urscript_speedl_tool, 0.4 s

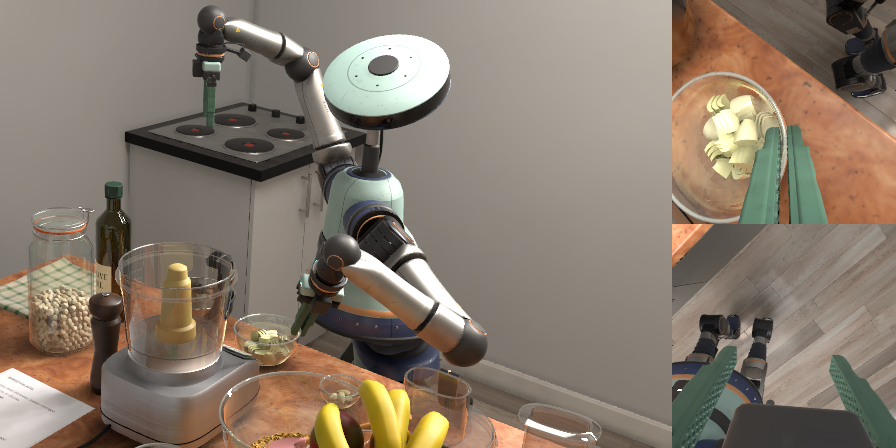R -254 591 2192, 0 100 0, -21 0 98, 80. L 0 861 1662, -28 89 36, 95 22 21, 5. Camera 1901, 3 36 93, 100 -8 0

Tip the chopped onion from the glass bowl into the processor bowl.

speedl(in_tool([0.000, 0.000, 0.000, 0.00, 0.00, 0.00]), a=5) # right
rq_move(0) # right
speedl(in_tool([0.097, -0.028, -0.164, 0.08, -0.04, -0.19]), a=5) # left
rq_move(255) # left
